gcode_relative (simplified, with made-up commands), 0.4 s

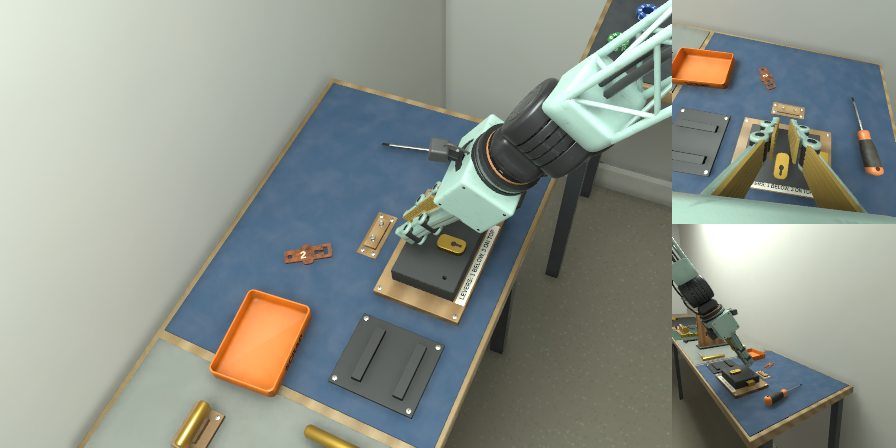R 960 -207 89, 53 1 -85, 4 -100 1, 20. Camera 683 345 990, 35 -46 -82, -88 -45 -13

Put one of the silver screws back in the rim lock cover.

G91 G1 X7.2 Y0.8 Z-2.5 A-0.2 B3.1 C0.6 S19.6
